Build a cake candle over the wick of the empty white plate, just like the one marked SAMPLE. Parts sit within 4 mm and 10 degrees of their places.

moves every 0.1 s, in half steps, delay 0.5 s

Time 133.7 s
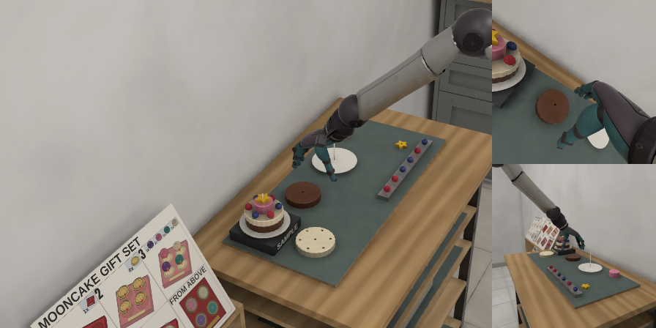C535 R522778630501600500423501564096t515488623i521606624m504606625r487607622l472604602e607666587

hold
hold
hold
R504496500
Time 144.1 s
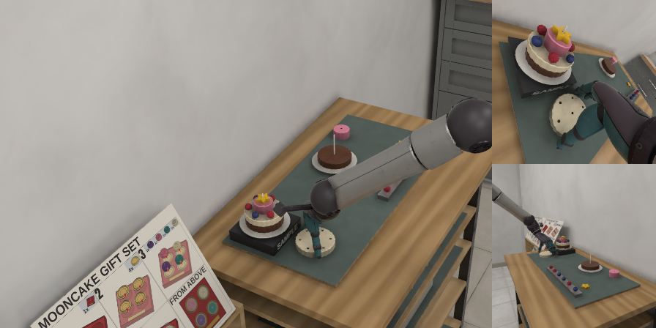C535 R520792581500600500490500599096t515487623i521606624m504607625r487607622l472604602e593686532

Rm500495500r500496500l500495502
Rt500509501i500496501m500499500r500495500l499503499
Rt500519502i500491502m500498501
Rt500527501i500487502m500495500
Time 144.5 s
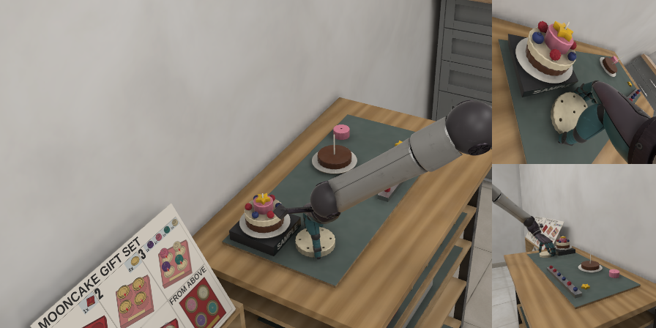C535 R519793581500600500490500599090t515495624i521600625m504601625r488601622l473595607e592687531

Rt500527501i500487502m500493501r500497500
Ri499486502
R504496501t500525501
R504492500
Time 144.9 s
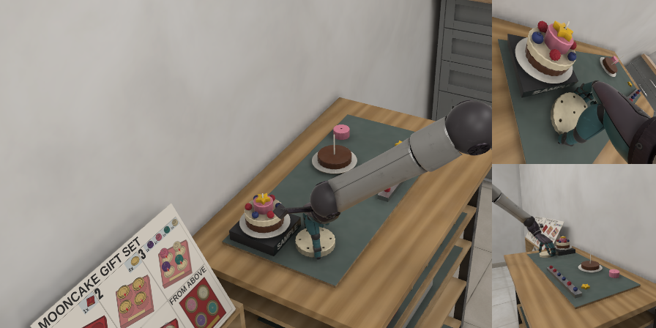C535 R519793581500600500490500599089t515495624i521600625m504599625r488596622l473592608e592687532

R503486499r501496500
R503476499500500500500
R502450505
R506426517
R515420553
R525430590e516448552
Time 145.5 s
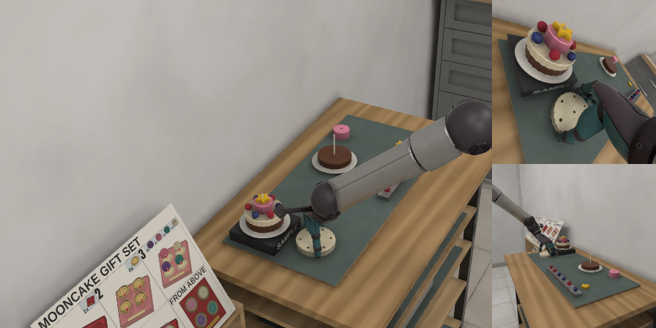C535 R520792581500600500490500600087t515497624i521599625m504600626r487596622l472595607e592687532

R532448620
R534458630
R535462633
R535462633
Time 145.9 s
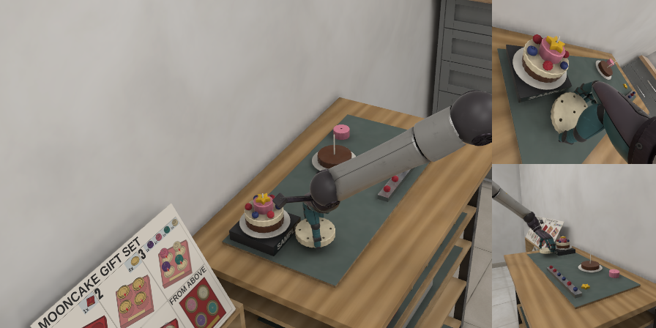C535 R520784583500600500490500599087t515497624i521599625m504599626r487595621l472595607e594682532

R535464633
R535464633
R535464633500498500500
R535462633
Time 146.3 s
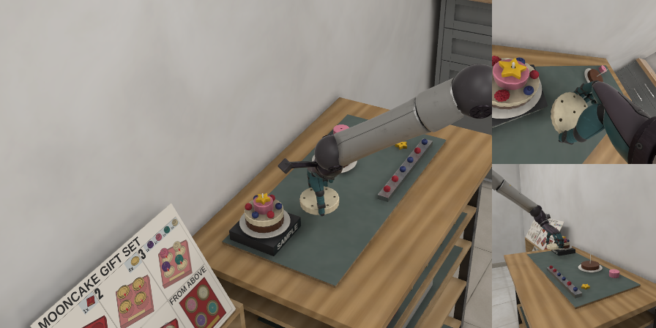C535 R525775603500600500490500600087t515497624i521599625m504599626r487596621l472595607e597674542

R535462633
R535464633
R535466633
R534470626
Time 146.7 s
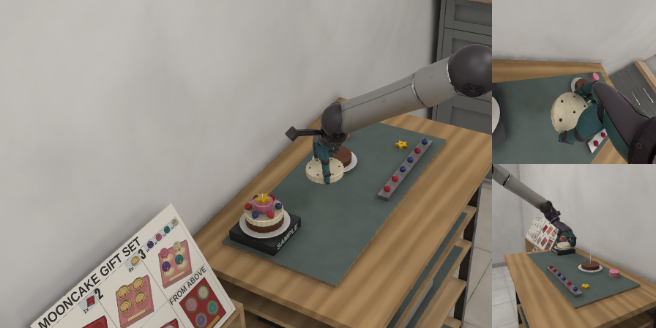C535 R531768629500600500490500599087t515497624i521599625m504599626r487596621l472595607e598669558

R529490600
R521510566
R511516532
R506510513
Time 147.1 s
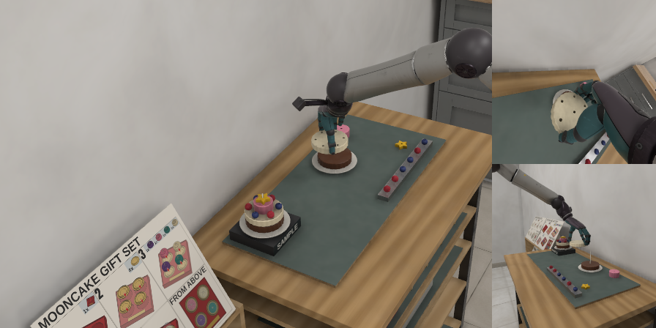C535 R536763649501600500489501599087t515497624i521599625m504599626r487596621l472595607e600668569

hold
hold
hold
R503512499502498501500
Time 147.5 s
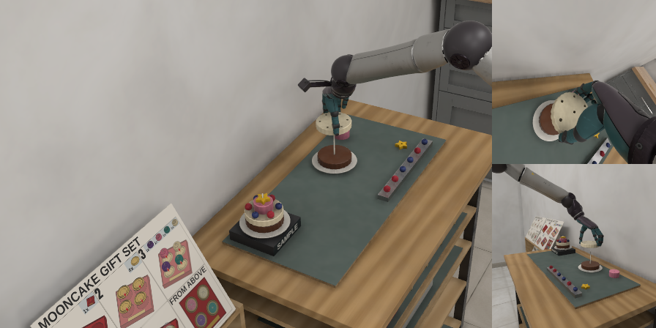C535 R540762666501600499489501599087t515497624i521599625m504600626r487596621l472595607e602670581

R503528497
R504536495
R503532497
R503536499
R502544501
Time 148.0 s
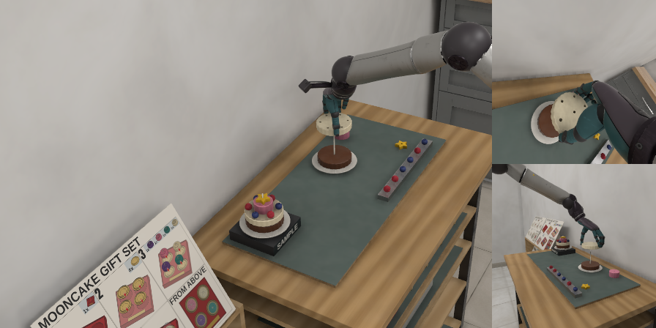C535 R540763667500600500489500599087t515497624i521599625m504600626r487596621l472595607e602671582

R502558501
R503568499t499524501m501493500r501495501
R503564499
R503552499
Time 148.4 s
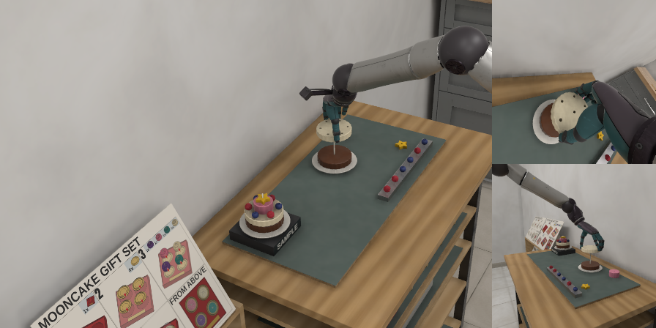C535 R540768666500600500488500599087t515497624i521599625m504599626r487596621l472595607e600674582

R504530500r501497500
R504512500
hold
hold
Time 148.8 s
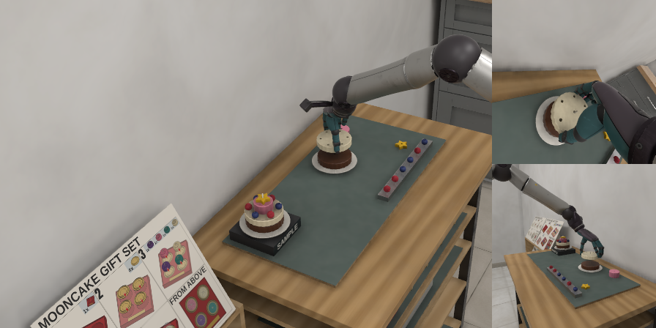C535 R540780666500600500488500599087t515497624i521599625m504599625r487595622l472595607e596681583

Rt500519501i499490501m500495500
R502496501t500506501i499497501m500498500r500499500
R502494501t500499500i500501500m500501500r500501500l500501500
Rt500497500i500501500m500503500r500503500l500503499
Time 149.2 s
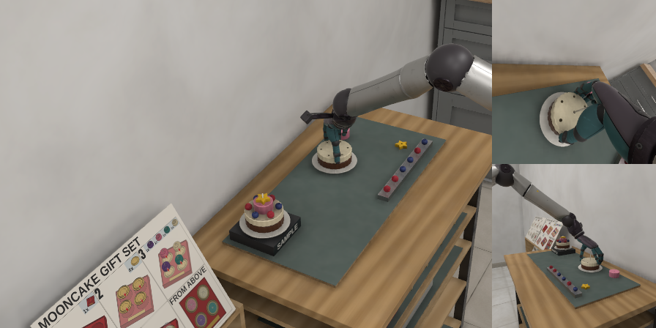C535 R541785666500600500488500599087t515497624i521599625m504599625r488596622l472595607e594683583

R503492499t500496500i500503500m500505500r500505500l500505498
R503490499t500492498i500505499m500506500r500508500l500508496
R503486499500498500500t500494499i500505499m500504500r500507500l500507496
R503478499i500502499r500506500
R504462500
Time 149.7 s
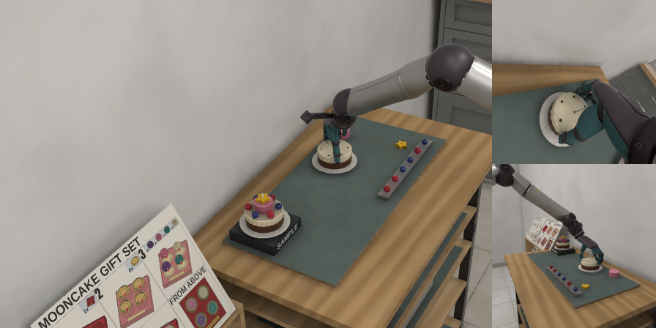C535 R540785667500600500488500599090t515495624i521600625m504600625r487596622l472595607e595683584

R504444500r500501500
R502430501
R502432501
R502452501
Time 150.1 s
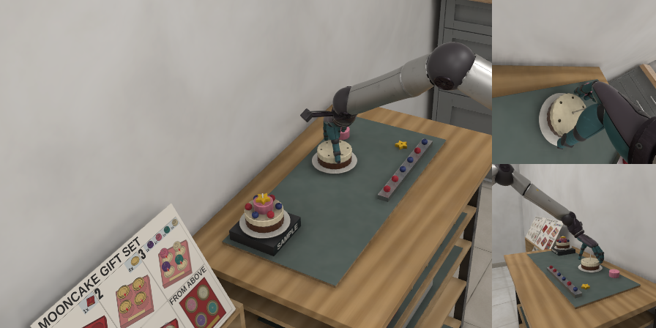C535 R540783666500600500488500599096t515487623i521606624m504606625r487606622l472602604e595682583

R503474499
R503492499
hold
hold
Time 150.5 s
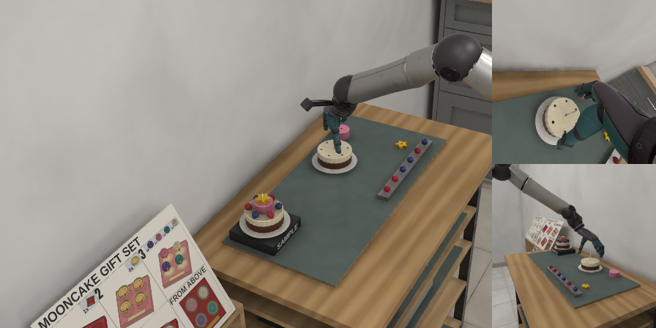C535 R541774666500600501487499599096t515487623i521606624m504606625r487607622l473601604e598677583

hold
hold
Ri499500500m500496500
Ri497500500m500476497r500484501l500498501
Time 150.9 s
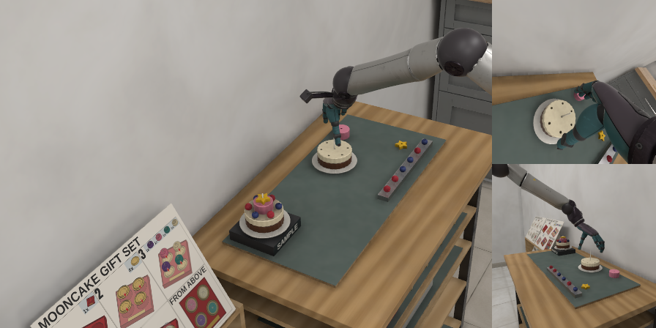C535 R540770666500600500487500599096t515487623i521606624m504606625r487607622l473601604e599674582

Ri495500500m501448479r501456492l502472505
Ri495499500m501448460r502438465l506444490
Ri497499500m501466457r502452448l506443461
Rm501487474r501480457l503468453
Rt500501500m501497490r501497480l501493470
Rm501499494l500502488
Rr501500498
Rt500502501i499498501r500500497l500501497
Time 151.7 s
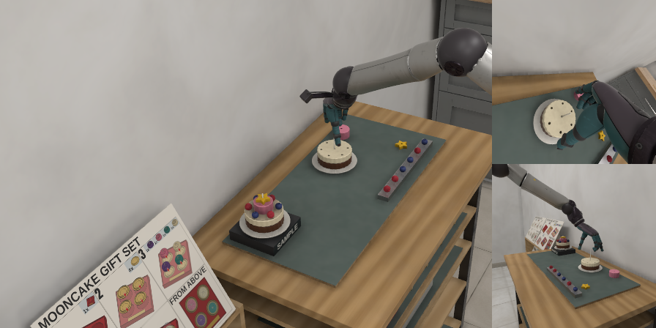C535 R540770666500600500487500599079t515487623i517606624m505556605r488561612l475570609e599674582

R509488495499498502500t500518502i499483502r500500497
R519470486499492502500t501517502
R542474470500482500500t500513500
R568498449500470500500t500508499i500492499
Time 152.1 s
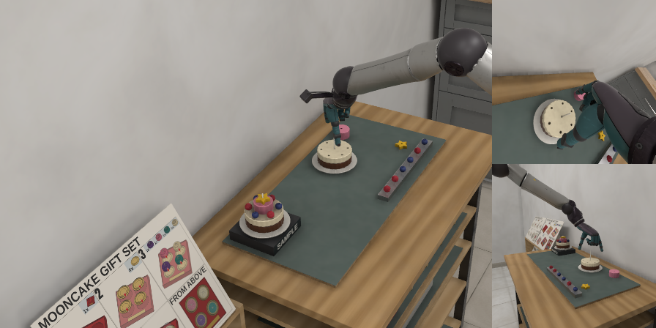C535 R540770666500600500487500599071t515488623i515605624m506544576r490540569l478539562e599674582

R588526432500460500500t500511500i501491500
R595540424500456500500t500514500i500490500
R598546421500454500500t500512500i500488500
R598546423498454499500t500509500i500488500
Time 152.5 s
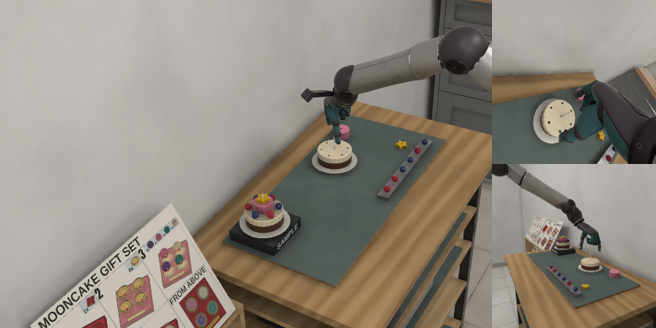C535 R541768666500600500486500599050t515502625i515591626m506544575r490540566l478539560e601672582

R597546425497454501500t500508500i500494500
R594546426497456501500t500502500i500494500
R582544436498462499500t500503500e520488514
R561542451498472499500t500503499i500494499e498502510
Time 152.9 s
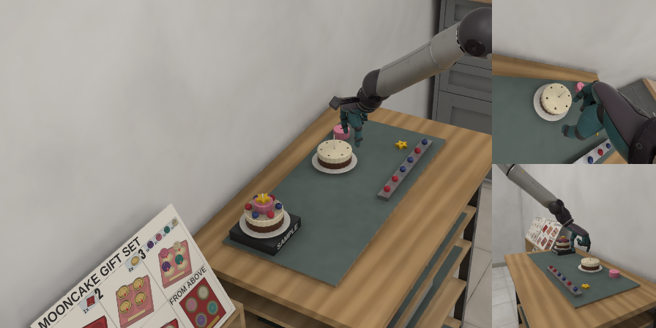C535 R554770656500600501466499594033t515514625i515580626m506544575r490540566l478539560e609661578

R535532471500484500500t501510498i502489497m500500497r500500498l501500498e490510509
Rt500501500i500501500m499500500r500500499l501500500e493508508
R508506497m500500501r500500501
Ri499506501r500500501
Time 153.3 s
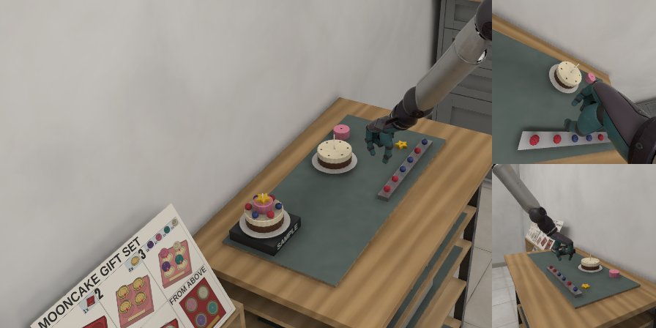C535 R571778642500600500441500581017t515524625i515570626m506544574r490540566l478539560e617654579

hold
hold
R502504501
R502514501498498499500
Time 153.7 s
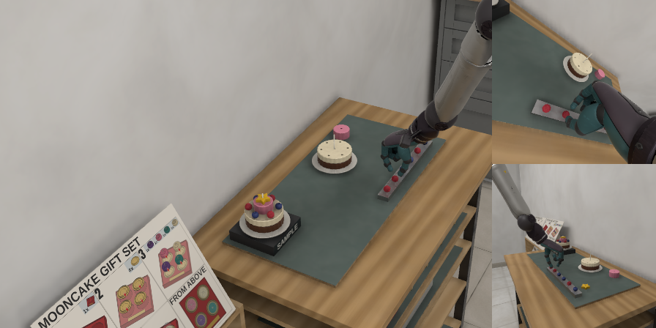C535 R578785636500600500431500573007t516530623i516561624m506544573r490540565l479539559e616655580

R503524499
R503528499
R503524499
R502516501t500502500
Rt500506500i500496500
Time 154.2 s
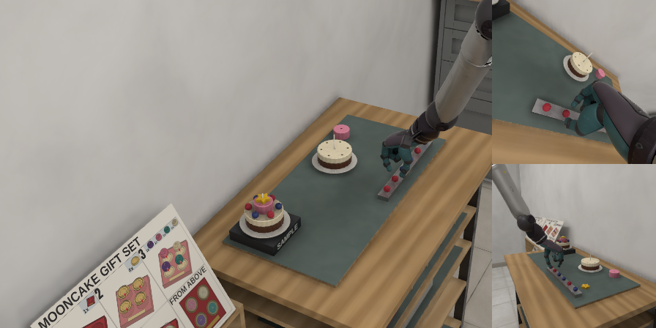C535 R579785636500600500431500573014t515526624i515567625m507544575r490540566l479539560e616655580

R502502501
Rt500505500
R503500499i500496500
Rt500502499i500498499m500500499
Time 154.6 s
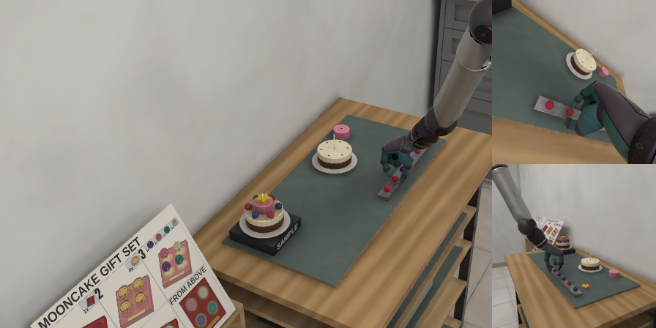C535 R579789636500600499431501572014t515526624i515567625m507544575r490540566l479539560e613658582

Rt501507498i501493498m500500497r500500498l500500498
Rt501510497i501491497r500500497
Ri501491498m500500497r500500497l501500497
R503500499m500500497r500500497
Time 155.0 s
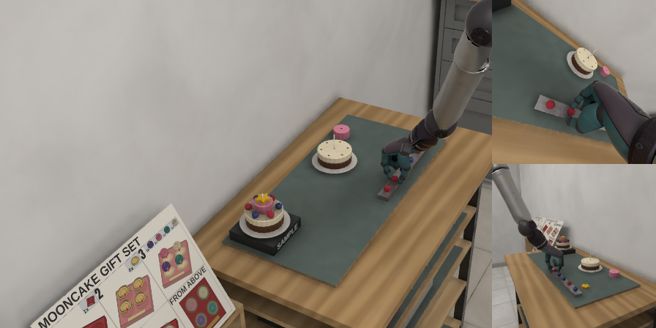C535 R579790636500600499431501572007t515531625i515564625m507544575r490540566l479539560e612659583

Rm500500497r500500497l501500498
Rm500500497r500500497l500500498
Rm500500497r500500497l500500498
R503496499
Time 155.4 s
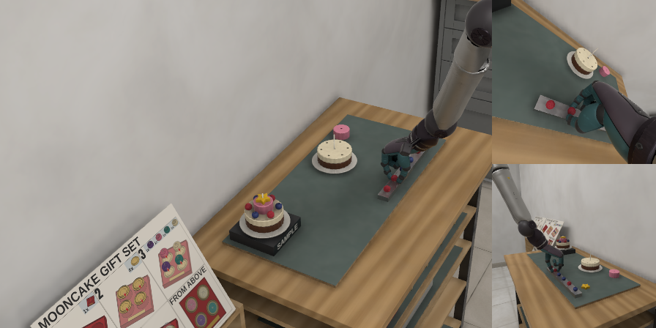C535 R578790636500600499431501572005t515534624i515563625m507544572r490540564l479539558e612659582

R503490499m500500497r500501497l500501498
R503484499
R502474501t501507498m500500497l500501498
R502466501
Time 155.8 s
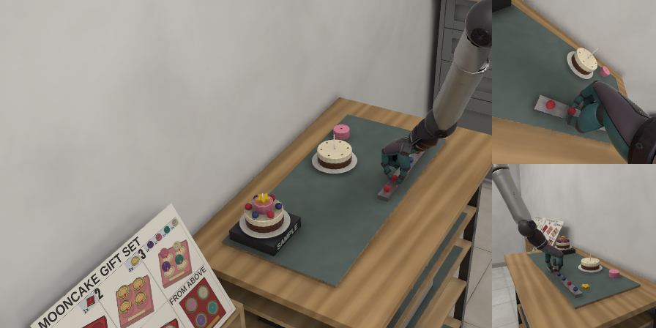C535 R578790636500600500431500572005t515534624i515563625m507544568r490540561l479539555e612659582

R487458510m500501498r499501499l500501498
R464450526500498500500
R436448546500496500500
R415452561500492500500r500501499
